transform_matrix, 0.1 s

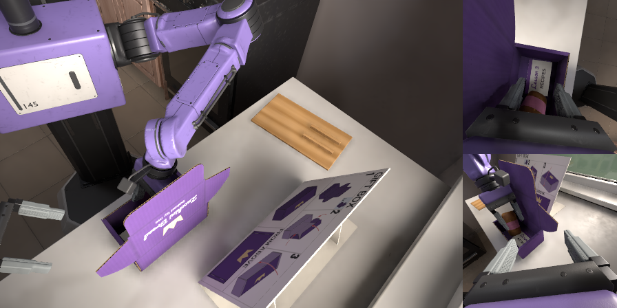R 524 -42 222, 29 81 -50, 95 -29 8, 94. L 477 139 134, 13 -35 -93, -94 -35 0, 60. Base. Camera 825 149 828, -49 27 -83, 39 92 7
right matrix: 0.085 0.953 0.292 0.524 0.501 -0.294 0.814 -0.042 0.861 0.077 -0.502 0.222; gripper: 0.094
left matrix: 0.322 -0.937 0.133 0.477 -0.868 -0.349 -0.353 0.139 0.377 -0.002 -0.926 0.134; gripper: 0.060
base: 0.000 0.000 0.000

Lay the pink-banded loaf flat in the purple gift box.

right matrix: 0.085 0.953 0.292 0.524 0.500 -0.294 0.814 -0.042 0.862 0.077 -0.502 0.222
left matrix: 0.268 -0.962 0.052 0.471 -0.950 -0.273 -0.154 0.149 0.162 -0.008 -0.987 0.130; gripper: 0.084
